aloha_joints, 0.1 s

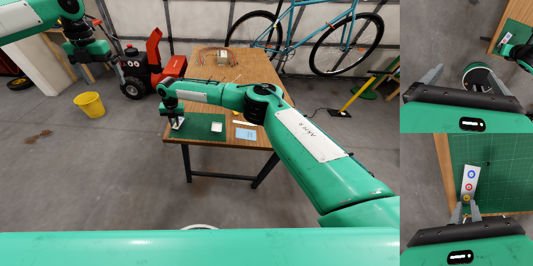R joints 86 -6 -99 55 92 -81 62, 660 126 45, 0 0 -100, 0 -100 0, 20. L joints 119 51 -104 91 108 -98 39, 609 333 313, 0 0 -100, 0 -100 0, 110. Torso joints 535. Camera 135 2 571, 66 -1 -75, -1 -100 0
[2.073, 0.883, -1.823, 1.584, 1.884, -1.706, 0.682, 1.00, 1.509, -0.110, -1.734, 0.962, 1.609, -1.409, 1.074, 0.18, 0.535]

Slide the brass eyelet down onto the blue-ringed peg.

[2.071, 0.884, -1.824, 1.586, 1.883, -1.704, 0.682, 1.00, 1.528, -0.078, -1.749, 1.109, 1.611, -1.399, 1.188, 0.18, 0.537]
